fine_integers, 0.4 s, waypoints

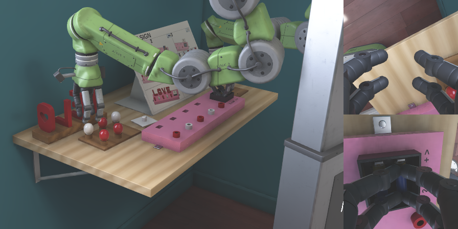R 507 -261 60, -25 -8 -97, -93 -26 26, 0, tips 18 -6 146, 18 7 146, -18 8 146, -18 -6 146. L 403 406 176, 0 0 -100, 97 -23 0, 30, tips 18 23 147, 18 -23 147, -18 -23 147, -18 23 147. Base. Camera -691 1073 732, 68 -61 -40, -65 -76 4
50701,-26080,5970,23231,-17677,-2246,0,1834,-641,14599,1842,678,14624,-1842,826,14645,-1842,-574,14631,40306,40638,17583,24624,19432,3,2953,1842,2265,14676,1842,-2287,14681,-1842,-2287,14681,-1842,2289,14679,0,0,0

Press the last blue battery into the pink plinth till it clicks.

50396,-26177,4190,23221,-17611,-2289,0,1834,-193,14411,1842,-268,14233,-1842,-227,14263,-1842,388,14246,40310,40581,17637,24642,19449,9,2998,1842,2281,14689,1842,-2322,14690,-1842,-2322,14689,-1842,2324,14688,-5,8,3
